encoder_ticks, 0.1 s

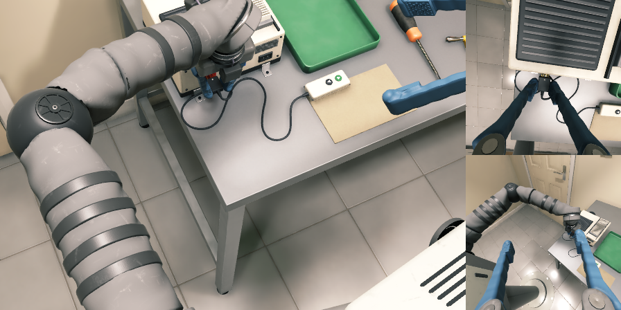R joints 89 35 -23 131 -117 117 0, 344 -62 497, 38 72 -58, 88 -47 -2, 124. L joints 97 20 -109 84 -116 83 -130, 617 75 69, 18 1 -98, 16 -99 2, 23. Camera -7 252 1059, 43 -15 -89, -25 -97 4
3063,2444,1789,3543,716,3383,2046,124,3152,2279,809,3008,732,2997,572,23

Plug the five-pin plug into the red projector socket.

3063,2445,1789,3543,716,3382,2045,124,3151,2277,809,2997,735,2996,564,0
